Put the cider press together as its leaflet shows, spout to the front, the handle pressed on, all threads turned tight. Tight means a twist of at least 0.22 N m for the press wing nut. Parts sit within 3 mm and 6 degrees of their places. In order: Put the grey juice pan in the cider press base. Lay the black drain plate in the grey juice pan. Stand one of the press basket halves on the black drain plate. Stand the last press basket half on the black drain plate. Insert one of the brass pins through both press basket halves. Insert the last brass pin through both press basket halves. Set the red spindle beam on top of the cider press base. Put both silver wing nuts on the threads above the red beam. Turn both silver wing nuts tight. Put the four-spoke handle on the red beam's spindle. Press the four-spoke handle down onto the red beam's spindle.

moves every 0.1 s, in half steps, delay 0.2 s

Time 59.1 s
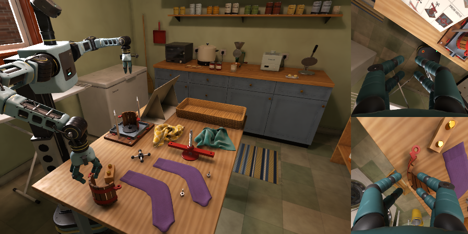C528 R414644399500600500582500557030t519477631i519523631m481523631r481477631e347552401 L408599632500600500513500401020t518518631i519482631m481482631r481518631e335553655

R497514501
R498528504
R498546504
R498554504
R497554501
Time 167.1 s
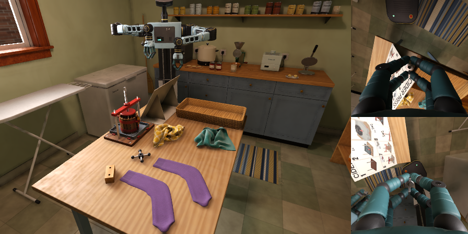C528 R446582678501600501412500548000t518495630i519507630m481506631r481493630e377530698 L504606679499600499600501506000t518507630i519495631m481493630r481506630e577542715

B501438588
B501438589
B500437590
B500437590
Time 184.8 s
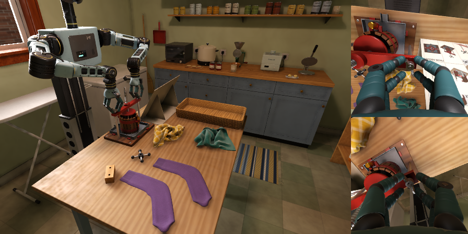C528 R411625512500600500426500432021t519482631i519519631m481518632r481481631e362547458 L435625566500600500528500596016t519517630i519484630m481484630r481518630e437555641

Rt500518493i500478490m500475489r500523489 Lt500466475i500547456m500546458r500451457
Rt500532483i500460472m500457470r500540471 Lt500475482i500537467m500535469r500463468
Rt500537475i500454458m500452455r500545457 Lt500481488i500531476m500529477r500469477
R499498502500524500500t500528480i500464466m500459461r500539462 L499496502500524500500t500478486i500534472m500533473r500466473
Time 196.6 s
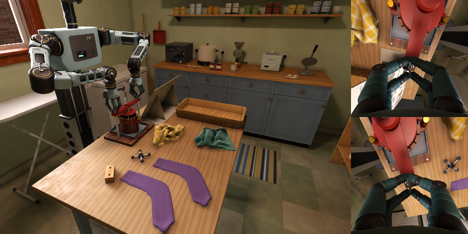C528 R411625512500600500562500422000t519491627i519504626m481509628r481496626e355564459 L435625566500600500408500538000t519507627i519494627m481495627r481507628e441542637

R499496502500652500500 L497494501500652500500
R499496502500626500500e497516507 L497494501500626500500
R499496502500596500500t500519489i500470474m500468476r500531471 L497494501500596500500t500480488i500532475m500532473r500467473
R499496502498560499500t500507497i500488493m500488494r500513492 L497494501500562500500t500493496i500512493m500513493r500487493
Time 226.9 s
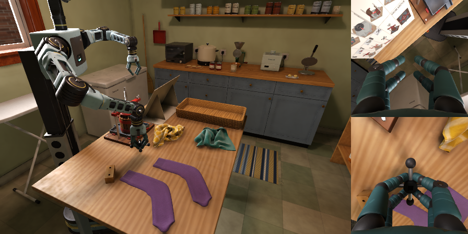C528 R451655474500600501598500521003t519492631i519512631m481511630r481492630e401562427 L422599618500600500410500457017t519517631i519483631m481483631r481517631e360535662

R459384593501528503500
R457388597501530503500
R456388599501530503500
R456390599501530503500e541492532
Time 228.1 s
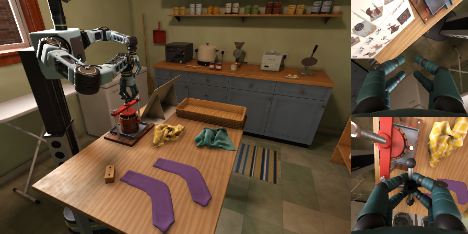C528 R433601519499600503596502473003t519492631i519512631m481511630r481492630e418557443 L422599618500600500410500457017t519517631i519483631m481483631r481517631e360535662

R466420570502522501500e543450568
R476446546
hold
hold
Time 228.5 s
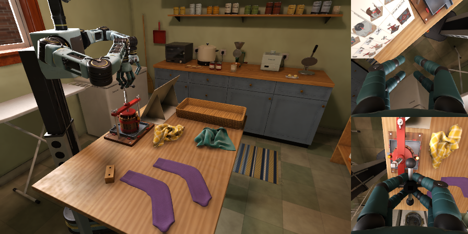C528 R427588531499600504592502462003t519492631i519512631m481511630r481492630e425551454 L422599618500600500410500457017t519517631i519483631m481483631r481517631e360535662

hold
hold
hold
R492504508499500497500
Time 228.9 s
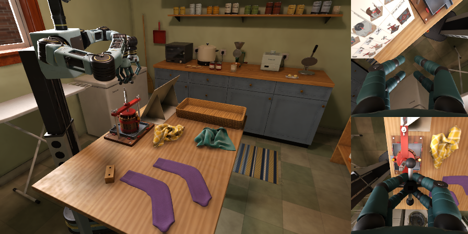C528 R427587532499600504592503461003t519492631i519512631m481511630r481492630e426550456 L422599618500600500410500457017t519517631i519483631m481483631r481517631e360535662

R487512516498502495500t500509496i500483492m500484493r500513494
R479520528497502492500
R475526533497502492500
R475530533497500492500
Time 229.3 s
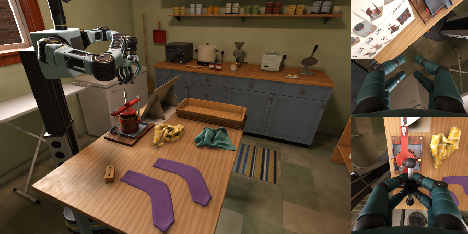C528 R426588534500600503592501460003t519492631i519512631m481511630r481492630e427550458 L422599618500600500410500457017t519517631i519483631m481483631r481517631e360535662

R478532527499500493500
R485530515
R491524507
R496520500
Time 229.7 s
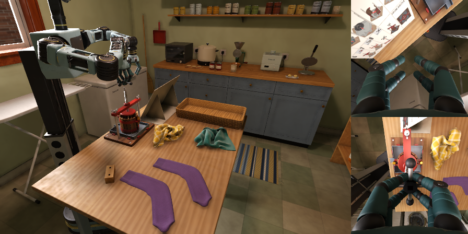C528 R423593539504600501591497460003t519492631i519512631m481511630r481491630e428552463 L422599618500600500410500457017t519517631i519483631m481483631r481517631e360535662

R496516498
R497514497
R497512497
R499510497
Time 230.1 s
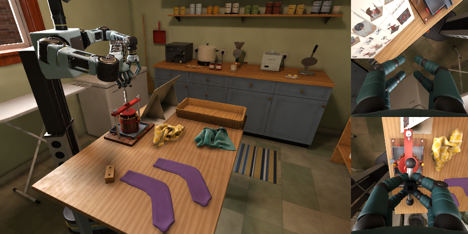C528 R422596539505600502592496460003t519492631i519512631m481511630r481491630e427553463 L422599618500600500410500457017t519517631i519483631m481483631r481517631e360535662

hold
R498506499
hold
hold
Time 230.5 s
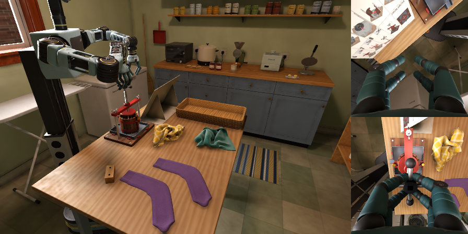C528 R422598539505600501592496460003t519492631i519512631m481511630r481491630e427554463 L422599618500600500410500457017t519517631i519483631m481483631r481517631e360535662

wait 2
R498502499
R498506499
R498510499
R498512499t500507497i500487494m500488495r500510496
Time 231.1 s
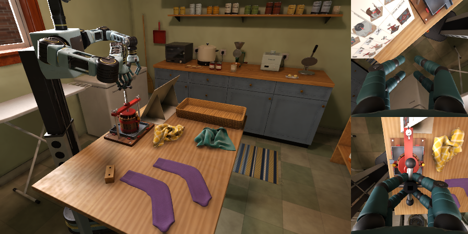C528 R422598539505600502592496460003t519492631i519512631m481511630r481492630e427554463 L422599618500600500410500457017t519517631i519483631m481483631r481517631e360535662

Rt500502499i500496498m500496498r500503498
Rt500499500i500501500m500501500r500499500
Rt500497500i500503500m500503500r500497500
Rt500495500i500505500m500505500r500495500
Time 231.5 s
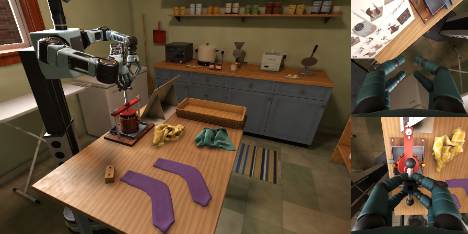C528 R422600539505600502592496460005t519491631i519512631m481512630r481491630e427555463 L422599618500600500410500457017t519517631i519483631m481483631r481517631e360535662

Rt500491500i500507500m500508500r500491500
Rt500493500i500505500m500508500r500493500
Ri500501500m500504500
Rm500499500
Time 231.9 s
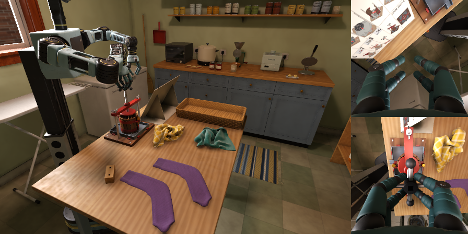C528 R422600540505600502592496460020t519483631i519519631m481519631r481484631e427555463 L422599618500600500410500457017t519517631i519483631m481483631r481517631e360535662

hold
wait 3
R498500495
hold
hold
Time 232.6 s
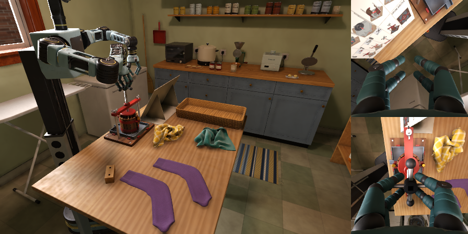C528 R422600539505600502592496460020t519482631i519518631m481518631r481482631e427555463 L422599618500600500410500457017t519517631i519483631m481483631r481517631e360535662

hold
hold
R500484496498502506500
R502470494498502510500t500504500i500496500m500496500r500504500
R502464494
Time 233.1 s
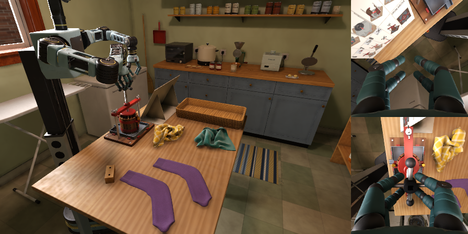C528 R422600539505600502592496460020t519482631i519518631m481518631r481482631e427555463 L422599618500600500410500457017t519517631i519483631m481483631r481517631e360535662

R502466496500502506500t500501500i500499500m500499500r500501500
R499478497t500509496i500485494m500485494r500515494
Rt500501500i500499500m500499500r500501500
Rt500510497i500485494m500485494r500515494
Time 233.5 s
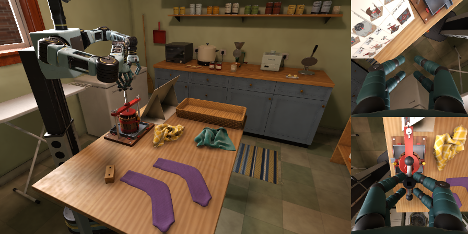C528 R423595539500600501591500459011t519486630i519513630m481513630r481486630e427553463 L422599618500600500410500457017t519517631i519483631m481483631r481517631e360535662

Rt500500502i500501503m500502503r500498503
Rt500501502m500501503r500499503
Rt500501502i500501503m500501503r500499503
Rt500503501i500498501m500498501r500502501
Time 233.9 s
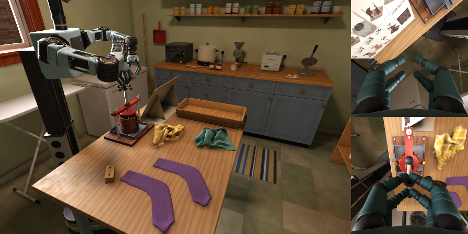C528 R423594539500600500591500459000t519491630i519507629m481508629r481492629e427553463 L422599618500600500410500457017t519517631i519483631m481483631r481517631e360535662

Rt500505500i500496500m500495500r500505500
R497502497t500506497i500491496m500491496r500509496
R497508497t500520489i500471482m500471482r500529482
R497514497t500516492i500476487m500477487r500523487
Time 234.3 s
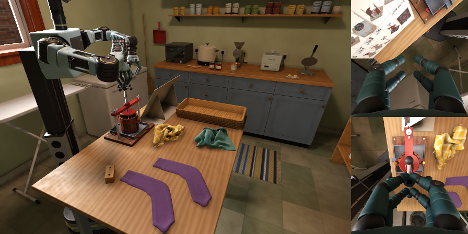C528 R423594539500600500591500459000t519494631i519507631m481506631r481493631e427553463 L422599618500600500410500457017t519517631i519483631m481483631r481517631e360535662

R499518497t500508497i500486494m500487494r500513494
R499520497t500501500i500497499m500497499r500503499
R499522497t500513492i500478486m500479487r500521487
R497526497t500526481i500461467m500462468r500537468
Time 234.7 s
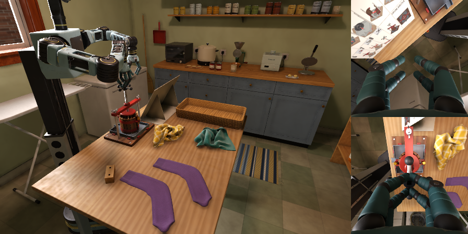C528 R423596539500600501591500459000t519495631i519506631m481505631r481495630e427554463 L422599618500600500410500457017t519517631i519483631m481483631r481517631e360534662

R499528497t500535470i500454448m500454449r500545450
Rt499534472i500454449r500545451
Rt499532475i500455453m500456454r500543455
Rt499529479i500457459m500458460r500541462
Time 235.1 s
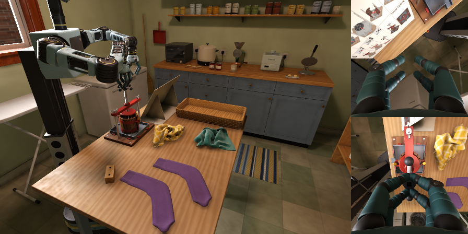C528 R423597539501600501591500459000t519497629i519505630m481505630r481496629e427554463 L422599618500600500410500457017t519517631i519483631m481483631r481517631e360534661

Rt499526482i500460465m500461466r500538468
Rt499523485i500464471m500464472r500534473
Rt499520489i500468477m500469478r500530479
R499522497t499516491i500472482m500473483r500525484
R499524497t499513494i500477487m500478488r500520489
Rt499509496i500483491m500484492r500515493
R499524497t499505499i500489496m500490496r500509497
Rt499504500i500491497m500492497r500506498
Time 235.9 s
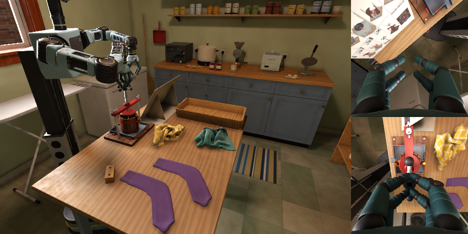C528 R423597539501600501591500459000t519496630i519507631m481506630r481496630e427555463 L422599618500600500410500457017t519517631i519483631m481483631r481517631e360534661

hold
Rt499504499
Ri500490496
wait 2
R499514497
R499506497t499503499i500493497m500494498r500505498
R499498497t500501500i500497499m500498500r500502500
R499492497t500499500i500501500m500501500r500499500
R499490497t500496500i500503500m500503500r500497500
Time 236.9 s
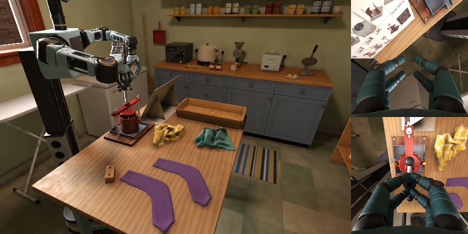C528 R423597539500600501591500459000t519496630i519507631m481506631r481495630e427555463 L422599618500600500410500457017t519517631i519483631m481483631r481517631e360535661

Rt499494500i500505500m500506500r500495500
R498494499t499488500i500510499m500511500r500489500
R496500498t499488501i500508499r500488500
R496508498t499493501i500505500m500506500r500491501
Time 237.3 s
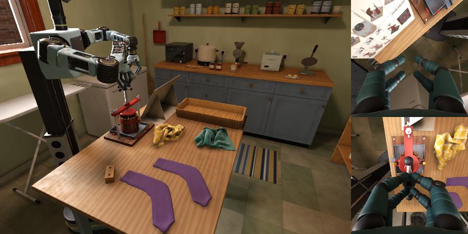C528 R423596539500600501591500459007t519489630i519512631m481511631r481490630e427554463 L422599618500600500410500457017t519517631i519483631m481483631r481517631e360535662

R497514497t500498501i500501500m500502500r500497501
R499516497t500501500
R500516496t500501500r500502500
R499512497
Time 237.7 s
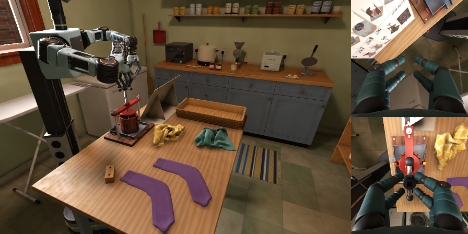C528 R423598539500600500591500459018t519483631i519517631m481517631r481482631e427555463 L422599618500600500410500457017t519517631i519483631m481483631r481517631e360535662

Rr500501500
hold
hold
hold
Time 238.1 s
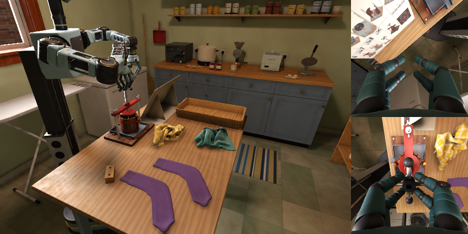C528 R423599539500600500591500459017t519483631i519517631m481517631r481483631e427556463 L422599618500600500410500457017t519517631i519483631m481483631r481517631e360535662

R497500497t500505500i500495500m500496500r500505500
hold
Rt500505500i500495500m500496500r500505500
Rt500505500i500495500m500496500r500505500
Rt500505500i500495500m500496500r500505500
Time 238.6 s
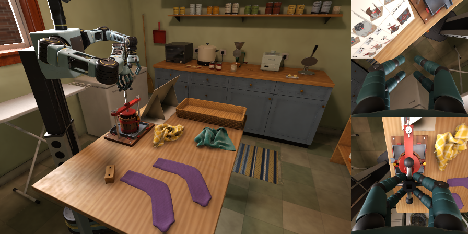C528 R423599539500600500591500459009t519488631i519513631m481514631r481488631e427556463 L422599618500600500410500457017t519517631i519483631m481483631r481517631e360535662

Rt500499500i500499500m500496500r500501500
Rt500502499i500497499m500499500r500503499
Rt500505498i500492497m500494498r500507497
Rt500508497i500490496m500493497r500510496
Ri500491496
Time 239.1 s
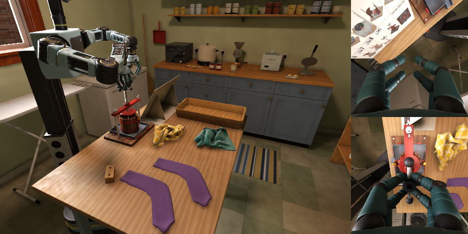C528 R423599539500600500591500459004t519490631i519510631m481511631r481490631e427556463 L422599618500600500410500457017t519517631i519483631m481483631r481517631e360535662

R499498497m500493497
R499496497t500506498
R499494497
R499492497
R499492497
R499492497
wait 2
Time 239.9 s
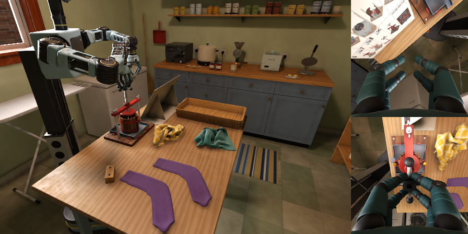C528 R423598539500600500591500459004t519490631i519510631m481510631r481490631e427555463 L422599618500600500410500457017t519517631i519483631m481483631r481517631e360535662

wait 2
Rt500502499i500497499m500497499r500504499
Rt500499500i500501500m500501500r500499500
Rt500498500i500502500m500502500r500498500
Rt500496500i500504500m500504500r500496500
Rt500494500i500506500m500507500r500494500
Rt500494500r500493500
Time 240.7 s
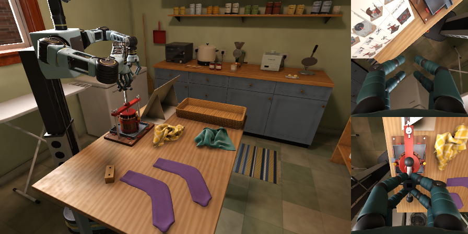C528 R423598539500600501591500459004t519490631i519510631m481510630r481489631e427555463 L422599618500600500410500457017t519517631i519483631m481483631r481517631e360535662

Rt500497500m500503501r500496500
hold
hold
hold
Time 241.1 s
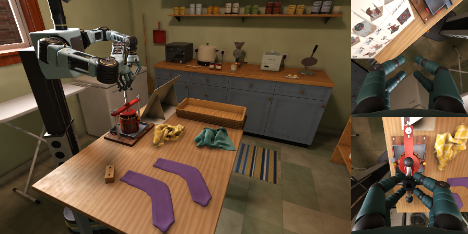C528 R423598539500600500591500459016t519484631i519515631m481516631r481483631e427555463 L422599618500600500410500457017t519517631i519483631m481483631r481517631e360535662

R497484497e504486502
R497466497e507474505
R498442495e511448505
R498430490e510442496
R497432462e501450468
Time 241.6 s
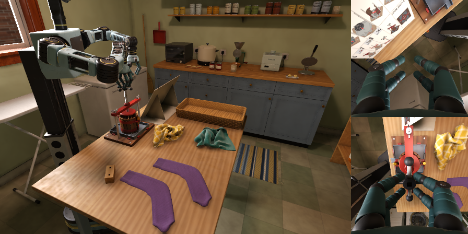C528 R423596539500600500591500459016t519484631i519516631m481516631r481483631e428552463 L422599618500600500410500457017t519517631i519483631m481483631r481517631e360535662

R494444428e487452434
R493464393e468458395
R492480369e450466372
R491492357e431480365
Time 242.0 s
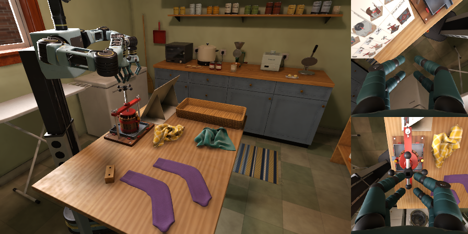C528 R423585531501600501591500459016t519484631i519516631m481516631r481483631e427544455 L422599618500600500410500457017t519517631i519483631m481483631r481517631e360534662

R491498357e417492367
R491500372e414492386
R491502392
R494502428
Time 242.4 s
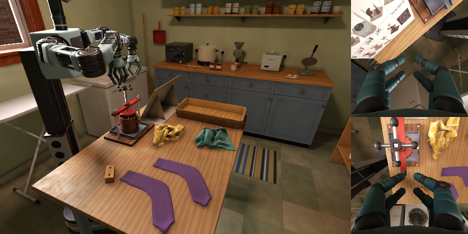C528 R422584513501600502591500459016t519484631i519516631m481516631r481483631e415542434 L422599618500600500410500457017t519517631i519483631m481483631r481517631e360535662

R496500459
hold
hold
R499500497
